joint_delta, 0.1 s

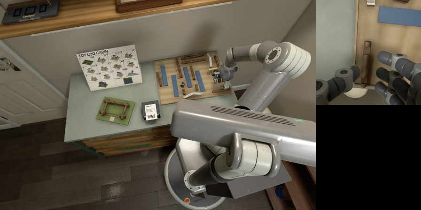R joints 64 36 37 114 -44 48 -15, 471 -267 115, 0 1 -100, 100 -9 0, 26, tips 0 -25 176, 30 24 178, 0 23 178, -30 24 179. Torso joints 783. Base. Camera -70 266 1137, 45 -6 -89, -27 -96 -7

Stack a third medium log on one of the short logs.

R494536467479484476510501t500500500i500500500m500500500r500500500 B500500500
